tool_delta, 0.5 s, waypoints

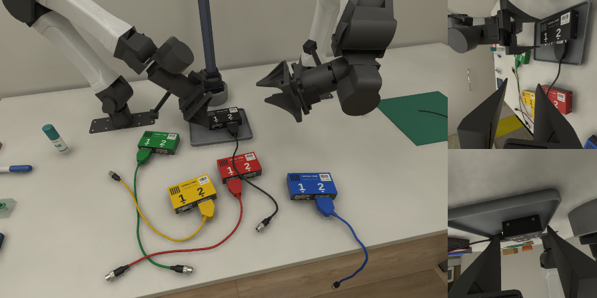R -74 461 564, 70 70 14, -18 -1 98, 72. L 85 324 484, -86 49 13, 47 87 -12, 44. Camera 499, -2 73 68, 100 3 0

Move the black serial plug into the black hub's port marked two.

R487487428499500500500 L500500500500500500499
